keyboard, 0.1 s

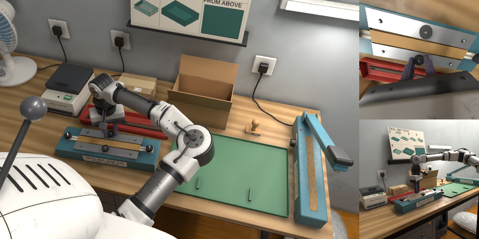R -208 862 708, 0 100 -1, -96 0 -28, 25. Base. Camera 945, 4 74 67, 100 -5 0

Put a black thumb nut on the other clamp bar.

> e12 x9
